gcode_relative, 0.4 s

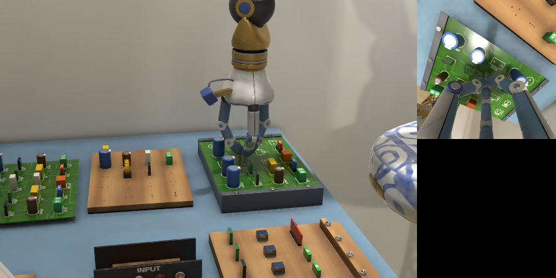R 433 -63 60, 1 0 -100, 7 -100 0, 3, tips 0 -8 144, 10 5 145, -9 4 145. Base. Camera 604 848 455, -11 -92 -38, -99 11 1

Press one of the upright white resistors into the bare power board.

G91 G1 X0.2 Y-0.1 Z-5.6 A0.0 B0.0 C0.0 S5.6
M100 (index) -1.0 1.0 -0.1
